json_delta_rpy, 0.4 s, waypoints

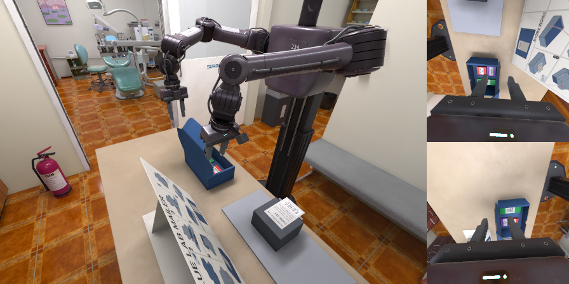R 594 -162 238, 1 21 -98, -100 1 -1, 45. L 595 159 237, 0 -21 -98, 100 -1 0, 45. Base. Camera 880 582 635, -45 -69 -57, -85 53 2

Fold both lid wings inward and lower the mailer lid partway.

{"right": {"position": {"x": 2.1, "y": 0.0, "z": -2.6}, "rotation": {"roll": 0.0, "pitch": 0.2, "yaw": 0.0}}, "left": {"position": {"x": 2.3, "y": -1.9, "z": -2.4}, "rotation": {"roll": 0.1, "pitch": 0.2, "yaw": 0.1}}, "base": {"forward": 0.2, "left": 0.2, "turn_left": -0.1}}
